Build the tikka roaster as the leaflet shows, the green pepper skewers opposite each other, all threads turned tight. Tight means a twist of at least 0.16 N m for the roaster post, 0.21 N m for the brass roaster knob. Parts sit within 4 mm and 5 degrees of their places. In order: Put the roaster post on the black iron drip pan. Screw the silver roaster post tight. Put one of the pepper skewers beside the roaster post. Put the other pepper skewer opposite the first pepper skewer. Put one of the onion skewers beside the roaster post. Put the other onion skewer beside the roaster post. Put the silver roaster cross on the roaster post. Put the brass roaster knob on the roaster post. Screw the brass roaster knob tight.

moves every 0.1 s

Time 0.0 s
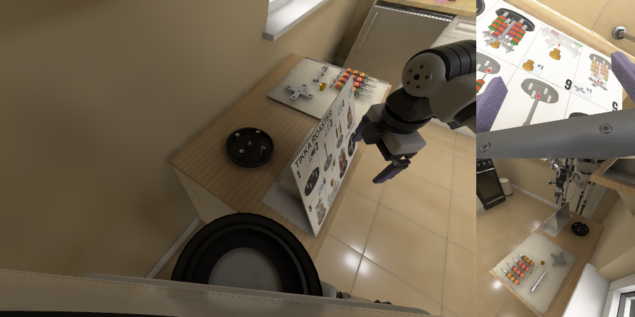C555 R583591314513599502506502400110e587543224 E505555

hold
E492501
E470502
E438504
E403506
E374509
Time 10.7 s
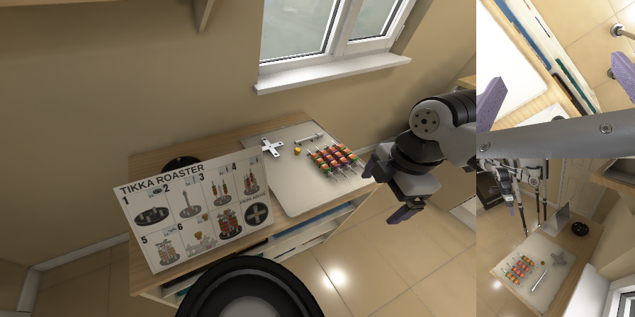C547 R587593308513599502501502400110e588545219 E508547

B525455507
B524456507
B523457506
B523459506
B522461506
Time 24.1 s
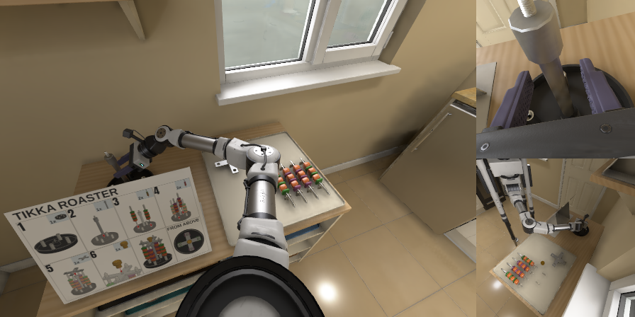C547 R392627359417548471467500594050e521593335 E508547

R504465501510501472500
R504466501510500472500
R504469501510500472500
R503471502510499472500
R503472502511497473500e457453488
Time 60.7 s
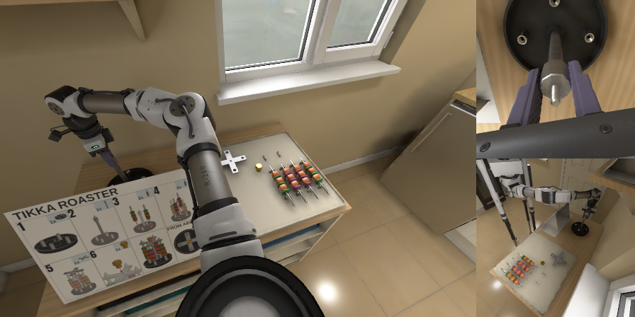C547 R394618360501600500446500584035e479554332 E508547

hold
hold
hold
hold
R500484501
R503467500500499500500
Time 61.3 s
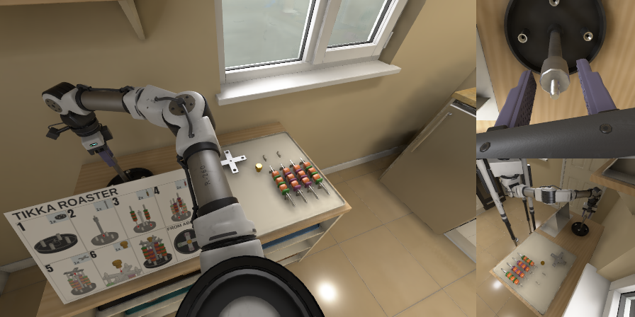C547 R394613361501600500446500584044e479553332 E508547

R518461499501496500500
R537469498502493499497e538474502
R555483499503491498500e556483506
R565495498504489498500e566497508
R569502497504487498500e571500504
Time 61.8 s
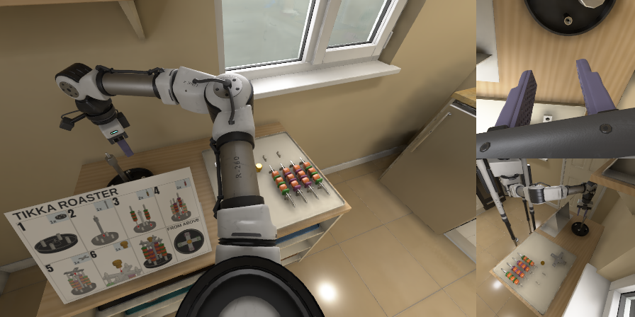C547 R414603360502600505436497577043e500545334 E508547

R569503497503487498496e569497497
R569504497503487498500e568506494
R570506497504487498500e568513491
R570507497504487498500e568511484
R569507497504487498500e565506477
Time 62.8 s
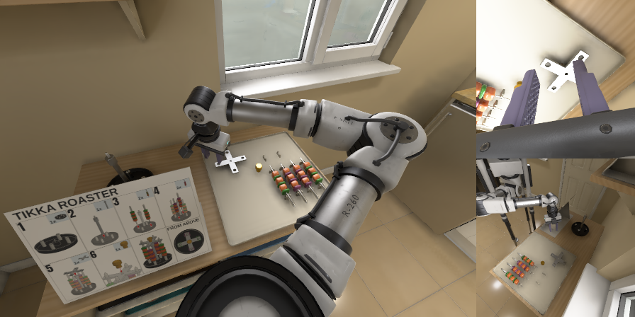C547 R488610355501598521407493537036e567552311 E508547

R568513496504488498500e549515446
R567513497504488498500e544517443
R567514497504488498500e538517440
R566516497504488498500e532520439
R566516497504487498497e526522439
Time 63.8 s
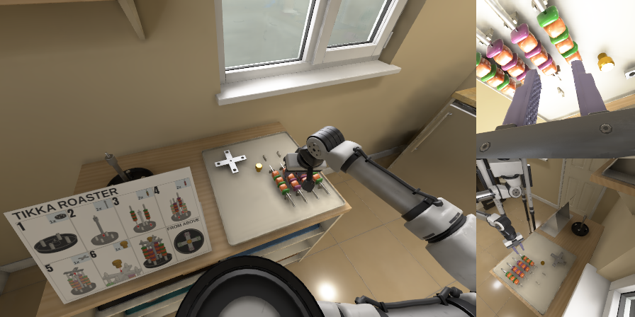C547 R556627351493594534400496493033e596571252 E508547

R564520497504488499500
R564521496504488499500e498519470
R562522496504488498500e497518477
R555520497504489498500e497517484
R545517498503491498500e498513492
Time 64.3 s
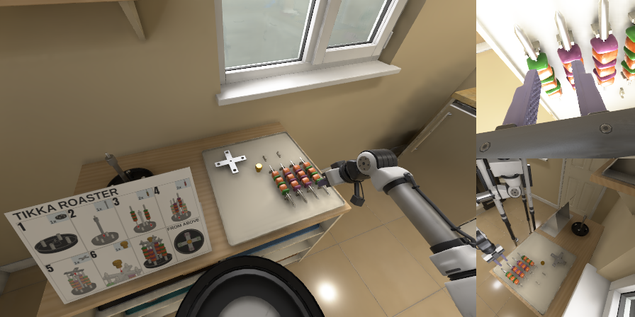C547 R586638349487592538404498472033e595582237 E508547

R532512498502494499500
R520507499501496499500
R510503499
hold
hold
hold
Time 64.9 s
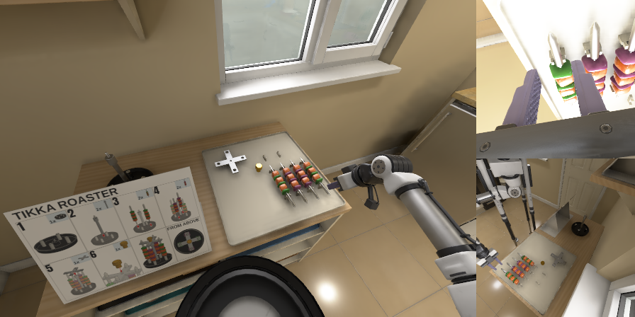C547 R594640349486591539405500467033e595585236 E508547

R498513505501501500500
R496525510
R495531512
R496526512e499511512
R497522509e499508510
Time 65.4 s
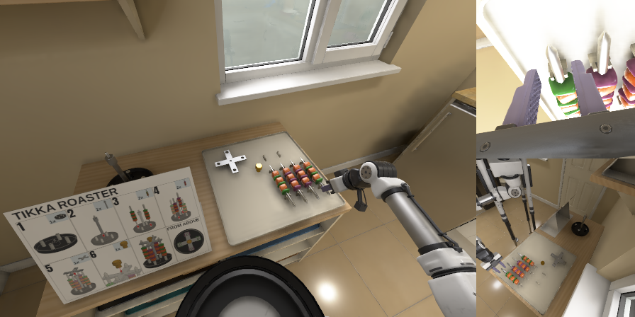C547 R592651353486591539405500468033e594591240 E508547

R498517508500500500467
R498511505
hold
R500500500
R500500500
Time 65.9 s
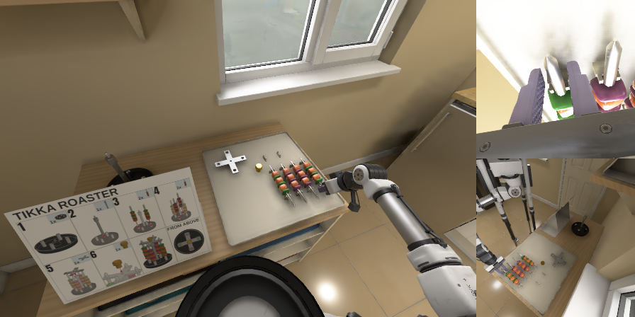C547 R591656355486591539405500468025e594593243 E508547

hold
hold
hold
hold
R499484500
R495468500500501501500
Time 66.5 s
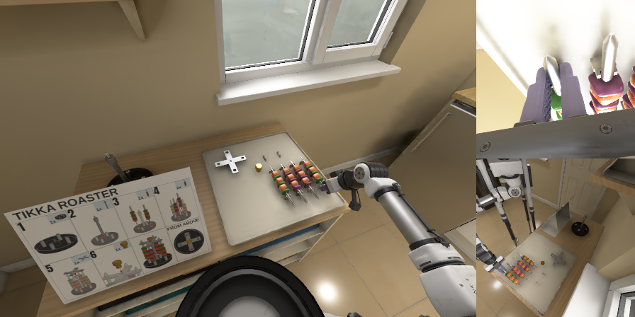C547 R591652355487591539405500468011e594592243 E508547

R479460502498504504500e504479502
R461463503495507508500e504479509
R449468504493509510500e503482516
R445471504492509511500e502484519
R443474502492510511500e501485521
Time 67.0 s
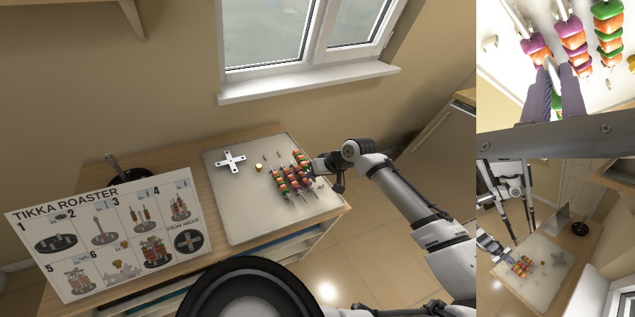C547 R569635357478592532403483483011e596583248 E508547

R443474501491510510500e500487523
R443476500491510510500e499486525
R443476501491510510500e498485527
R443477499490510510500e497487528
R442476499490510510500e497488529
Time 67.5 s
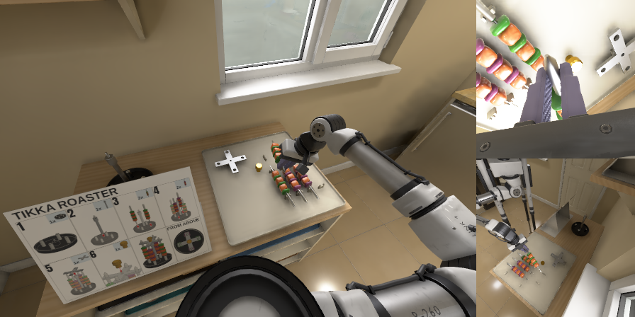C547 R540622357468593520406466506011e595574261 E508547

R442478497490510509500
R442479496490510509500
R442480495489511509500e491490531
R441480495489511509500e489487532
R441481494488510509500e488488532
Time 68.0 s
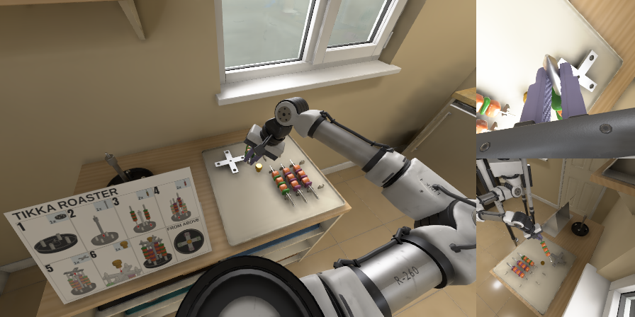C547 R510612355457590509415456531011e591568278 E508547

R441482492488510509500e486490532
R441482491488510508500e485489531
R441483490488510508500e483489531
R441484489487510508500
R441485489487510507500
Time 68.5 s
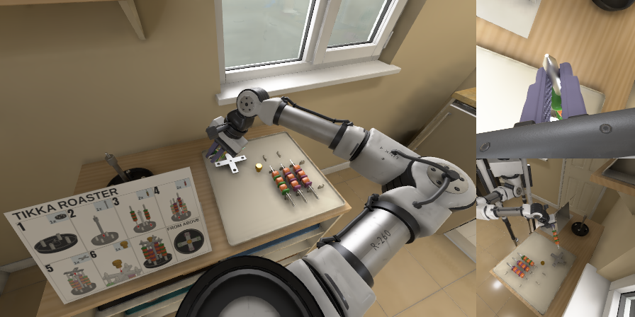C547 R479604350446584498429456555011e583563295 E508547

R441487488487510507500e476491532
R441487487486510507500
R441488485486510507500
R441489484486509506500e471494530
R441490483486509506500e470493528
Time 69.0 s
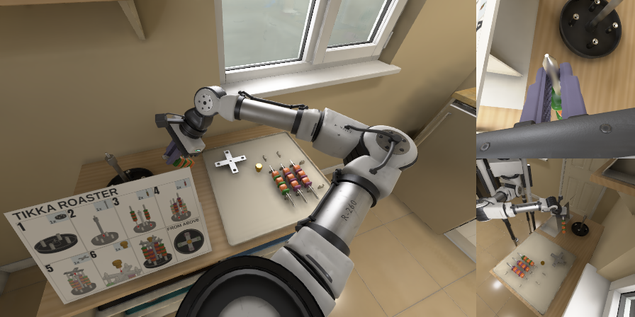C547 R448598343436576488445466576011e569559311 E508547

R441490483485509506500e467491527
R442492482485509505500
R442493481485509505500
R442494480485508505500
R444494480485508505500
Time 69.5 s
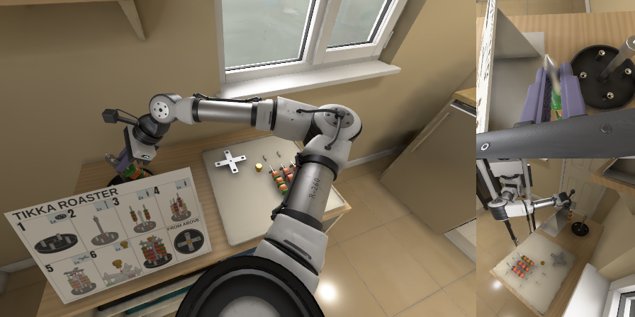C547 R421595334428566479459483589011e551556325 E508547

R449496481486507504500e462496518
R456497483488506503500e466495514
R468498488491504502500e474498510
R480499493494502501500e484499506
R491499498e494498502
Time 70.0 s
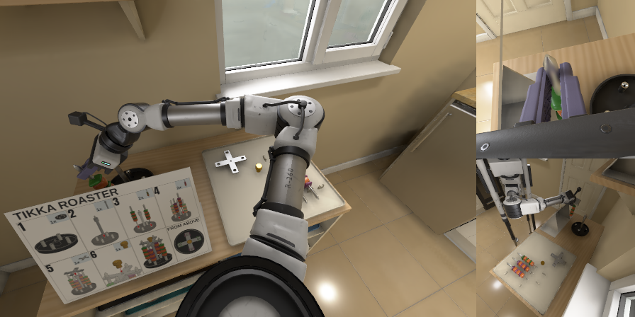C547 R400593327423558473467500594011e535555332 E508547

Re499498500
hold
hold
R491501511499500502500
R482503523499500504500
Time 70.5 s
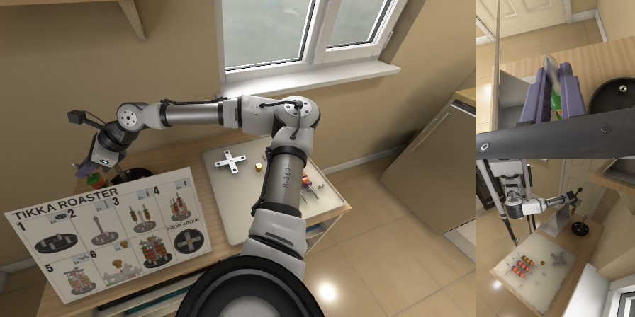C547 R398593330422557473467500594011e533556333 E508547

R475504531498500506500
R473504534498501507500
R472504535498501507500
R472504534498500506500
R474504532498500506500
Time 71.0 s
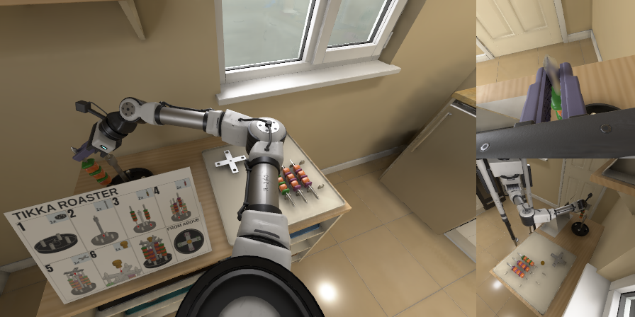C547 R384596347417547471467500594011e520572337 E508547

R477505528498501505500
R484508520499501504500
R491511511e490510500
R497513504500500501500e496506500
R499513501
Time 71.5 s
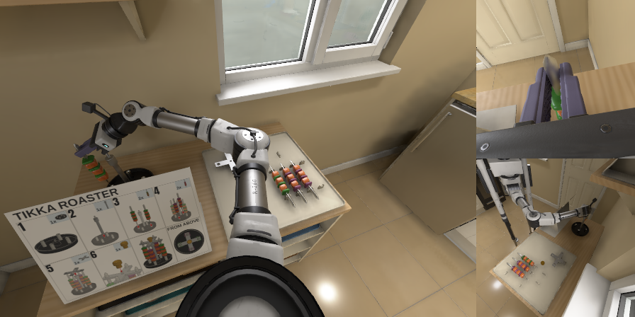C547 R378600354414542470467499594011e512580338 E508547

R500515500
R500516500
R501518500
R501519500
R500518500
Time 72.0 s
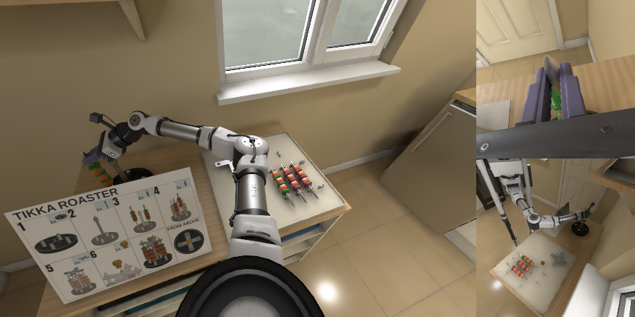C547 R378610354414542470467499594011e512586337 E508547

R500515500
R500509500
hold
hold
R500500499500500500523
hold
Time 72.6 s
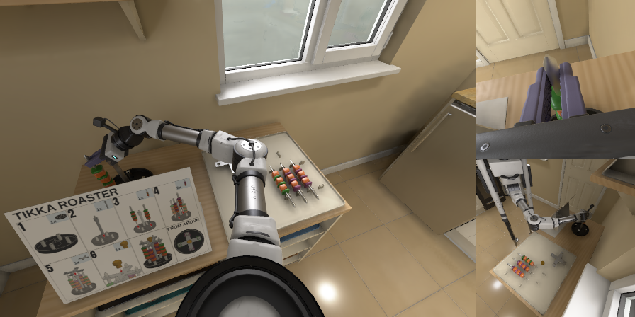C547 R378613354414542470467500594011e511589337 E508547

hold
hold
hold
hold
hold
hold
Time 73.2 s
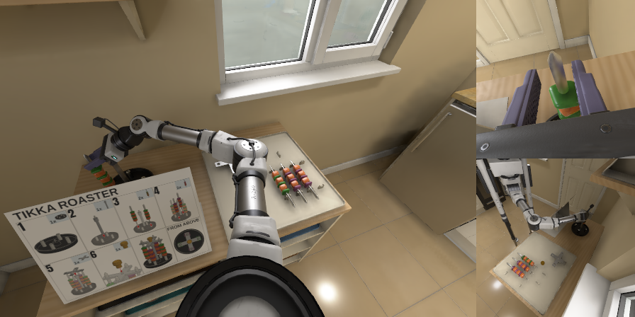C547 R378613354414542470467500594034e512589337 E508547

R503484501
R508469503e509479502
R518458504504500499500
R529461504508499498500
R545479503514497497500
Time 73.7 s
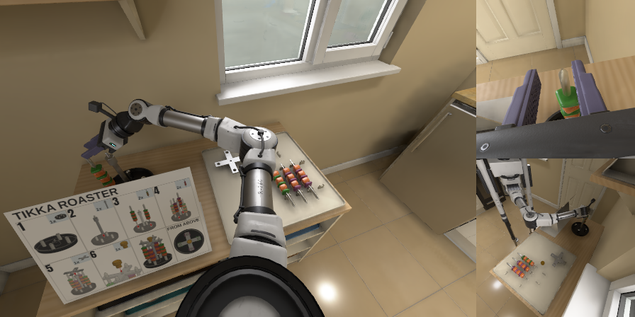C547 R383600355415544472467497594034e518578338 E508547

R558500503519495495500e550485490
R565513502522493494500e554487486
R566515501522492493500e551486483
R566516500522491492500e549489480
R566517499521491491500e547490477
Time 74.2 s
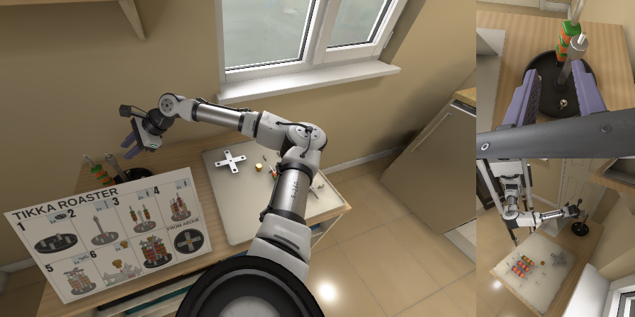C547 R414602356422560482456469584034e544571330 E508547

R566516498521490491500e546492474
R566517497520490491500e546493470
R566516496519490491500e544493467
R566517495519489490500e541494465
R565517495518489490500e538494463
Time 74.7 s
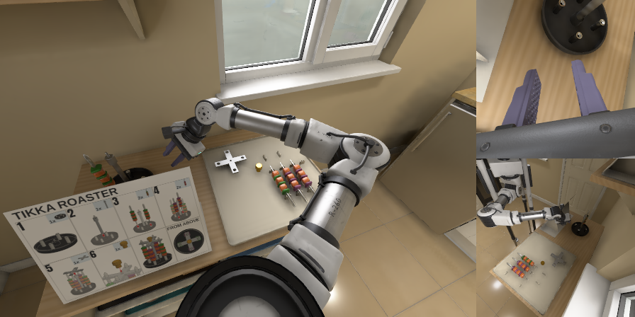C547 R451610354436577496436450557034e568567314 E508547

R565518494518489489500e538496459
R565518493517489489500e536498456
R565517492516489489500e531499455
R565517491516488489500e528498452
R564517491515488488500e527499450
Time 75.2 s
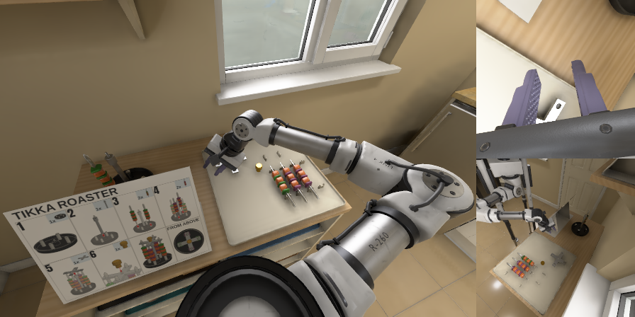C547 R484619350451587510418450527034e585566291 E508547

R564518490515489488500e523499447
R564518489514489488500e519501446
R564519488513488487500e516503445
R563517488513488487500e512501444
R563518487513489487500e507503444
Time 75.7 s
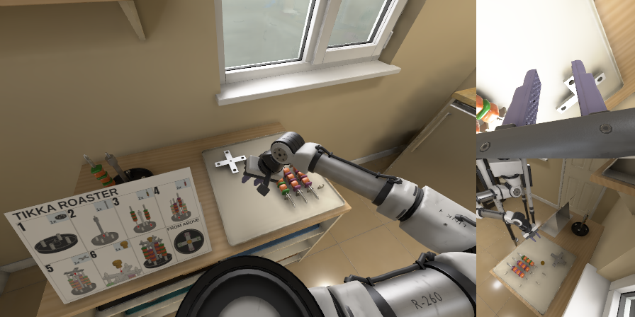C547 R517629344467591524406466497034e595567262 E508547

R563518487512489487500e505504442
R562518486511489486500e501504445
R560518486511489486500e498504446
R553516487509490488500e495504456
R544513489506492490500e495501466
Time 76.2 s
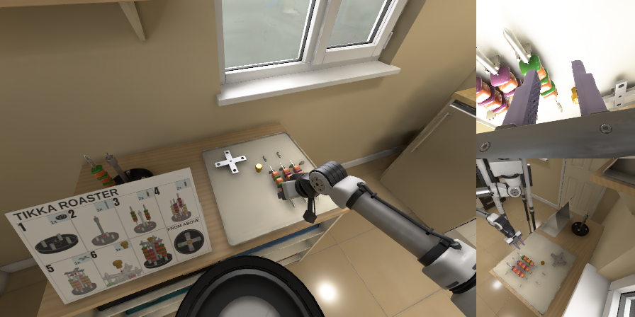C547 R548638337481591537404491474034e595570234 E508547

R531509492504495492500
R519505495503497494500
R508503497501498497500
R503501499
hold
